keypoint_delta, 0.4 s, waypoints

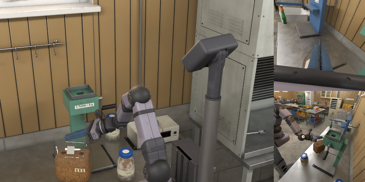R -326 921 1557, -93 35 7, 8 1 100, 5. Camera 1185, 0 40 92, 100 -1 0

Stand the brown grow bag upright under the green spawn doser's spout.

R506493532513499585526499571
